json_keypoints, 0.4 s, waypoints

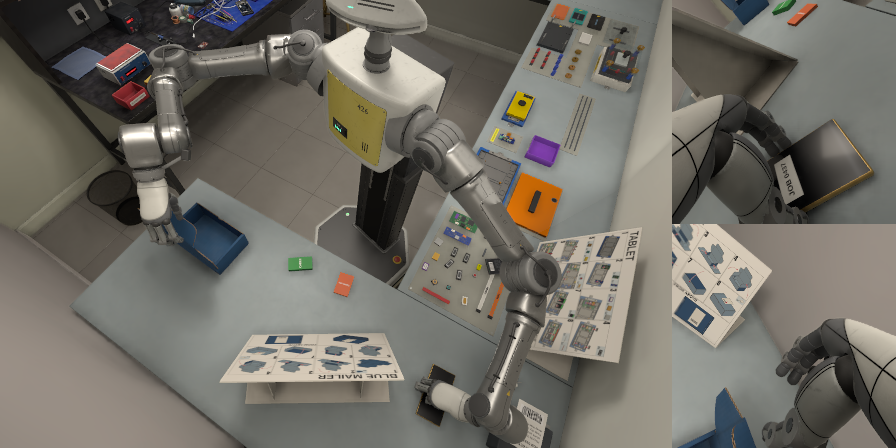R 661 -100 332, 0 1 -100, 63 78 1, 51, tips 13 17 134, 25 85 135, 7 84 135, -11 85 131. L 398 656 16, 1 -1 -100, -37 93 -1, 67, tips 11 -7 134, 25 -90 136, 7 -90 135, -11 -43 66. Base. Camera 635 484 1092, -33 -36 -87, -74 68 0
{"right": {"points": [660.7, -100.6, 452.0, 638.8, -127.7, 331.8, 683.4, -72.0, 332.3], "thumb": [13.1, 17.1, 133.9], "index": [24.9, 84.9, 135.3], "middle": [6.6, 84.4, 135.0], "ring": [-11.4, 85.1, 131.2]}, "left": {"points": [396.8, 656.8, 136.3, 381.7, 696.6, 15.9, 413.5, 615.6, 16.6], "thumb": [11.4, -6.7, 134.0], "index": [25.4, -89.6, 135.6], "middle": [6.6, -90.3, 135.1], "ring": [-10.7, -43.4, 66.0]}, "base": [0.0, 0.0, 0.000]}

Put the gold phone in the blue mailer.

{"right": {"points": [660.3, -101.0, 452.4, 638.4, -128.0, 332.1, 683.1, -72.2, 332.7], "thumb": [12.9, 17.0, 133.9], "index": [25.0, 85.3, 135.3], "middle": [6.6, 84.1, 135.2], "ring": [-11.4, 84.5, 131.4]}, "left": {"points": [396.5, 656.9, 173.2, 384.1, 690.0, 52.9, 410.6, 622.5, 53.5], "thumb": [12.4, -22.9, 133.7], "index": [24.5, -80.9, 135.2], "middle": [6.5, -82.7, 134.0], "ring": [-10.7, -44.5, 62.0]}, "base": [0.0, 0.1, 0.000]}
